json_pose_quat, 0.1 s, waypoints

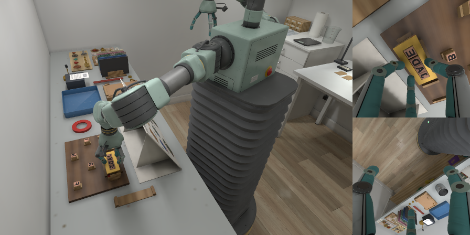R 409 -192 1214, 0 0 -100, 0 100 0, 142, tips 0 -82 147, 71 41 147, -71 41 147. L 191 554 867, 0 0 -100, 31 95 0, 43, tips 0 40 147, 21 -13 148, -20 -13 148. Base. Camera -451 821 1591, 58 -55 -61, -67 -74 4
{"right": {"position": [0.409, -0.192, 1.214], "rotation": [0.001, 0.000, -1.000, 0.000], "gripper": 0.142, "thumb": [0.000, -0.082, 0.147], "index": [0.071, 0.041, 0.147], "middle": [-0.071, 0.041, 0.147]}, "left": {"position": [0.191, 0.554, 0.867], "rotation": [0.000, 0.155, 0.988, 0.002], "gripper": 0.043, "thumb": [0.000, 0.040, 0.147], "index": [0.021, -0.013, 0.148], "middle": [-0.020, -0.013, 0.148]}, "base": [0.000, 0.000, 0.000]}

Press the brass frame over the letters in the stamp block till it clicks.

{"right": {"position": [0.408, -0.193, 1.214]}, "left": {"position": [0.191, 0.554, 0.861], "rotation": [0.001, 0.158, 0.987, 0.000], "gripper": 0.028, "thumb": [0.000, 0.020, 0.142], "index": [0.012, 0.000, 0.143], "middle": [-0.011, 0.003, 0.141]}}
